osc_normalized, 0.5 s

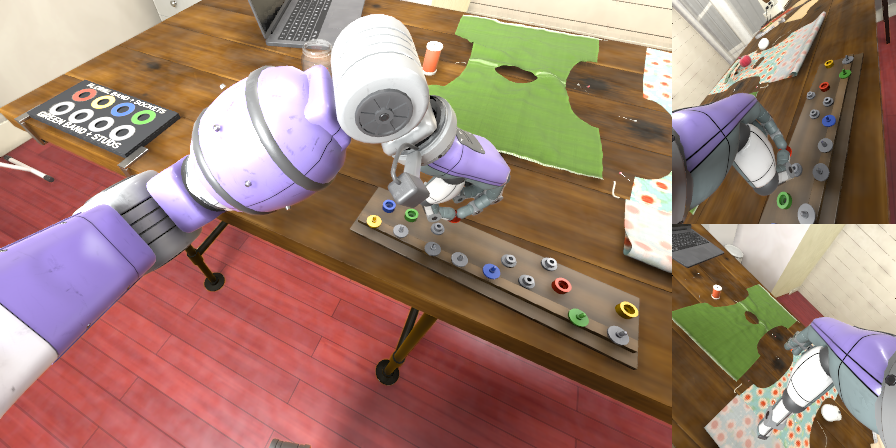R 500 -352 311, 0 0 -100, 100 0 0, 96, tips 15 -12 123, 21 106 124, 4 106 125, -13 107 122. L 440 -88 38, 4 -7 -100, -39 92 -8, 0, tips 17 -37 106, 19 -54 108, 7 -43 70, -10 -41 62. Base. Head 11 55. Camera 182 14 355, 56 11 -82, 20 -98 0

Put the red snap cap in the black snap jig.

[0.000, 0.000, 0.000, 0.000, 0.000, 0.000, -1.00, 0.000, 0.000, 0.000, 0.000, 0.000, 0.000, 0.000, 0.000, 0.000, 0.000, 0.000, 0.000, 0.183, 0.674, 0.061, 0.003, 0.009, 0.426, 1.00, 0.000, 0.000, 0.000, 0.000, 0.000, 0.000, 0.000, 0.000, 0.000, 0.000, 0.000, 0.000, 0.000, 0.000, 0.000, 0.000, 0.000]
